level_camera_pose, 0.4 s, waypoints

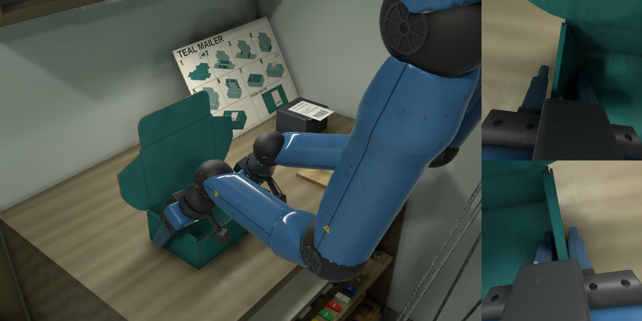R -7 751 1046, -29 85 44, 67 -15 73, 21. L -165 738 875, -50 83 25, 65 17 74, 37. Base. Camera 774, -1 53 85, 100 1 0
R498688511471585544567485573021 L459684469450583525565517574037 B500500500

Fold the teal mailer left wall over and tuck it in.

R498690512471584547567483572019 L458685469450583524565518573013 B500500501
